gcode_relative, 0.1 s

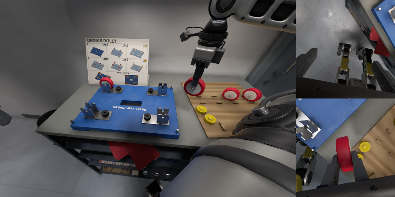R 274 -373 1064, -1 -1 -100, 34 -94 1, 25. L 359 179 1108, 0 0 -100, 0 -100 0, 110. Base. Head -34 42. Camera 110 -47 1259, 62 -42 -67, -56 -83 0

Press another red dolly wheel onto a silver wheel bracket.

T1 G91 G1 X2.7 Y19.5 Z1.3 A0.2 B0.1 C3.4 S0.3
